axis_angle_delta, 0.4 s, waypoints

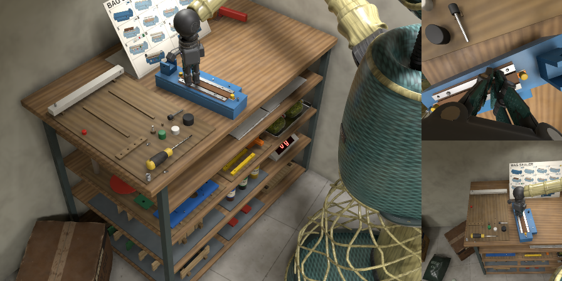R 643 -395 83, -5 -1 -100, 25 -97 0, 8. Base. Camera 601 1130 1276, -1 -71 -70, -100 1 0

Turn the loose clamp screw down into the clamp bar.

position: 0.1 0.4 -0.1; rotation: -0.01 0.00 -1.00 29.6; gripper: 0.0
base: 0.0 0.0 0.0
